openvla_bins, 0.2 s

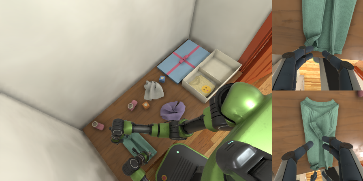R -86 331 1163, 29 29 91, 64 -76 4, 23, tips 0 -20 146, 12 19 147, -12 20 147. L 59 461 1115, 17 41 90, 73 -66 17, 23, tips 0 20 145, 12 -19 146, -12 -19 146. Base. Camera 1257, -15 -43 -89

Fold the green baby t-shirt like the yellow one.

158 119 120 118 119 138 46 128 128 128 128 128 128 128 128 128 123 129 121 125 126 130 46 128 128 128 128 128 128 128 128 128 128 128 128
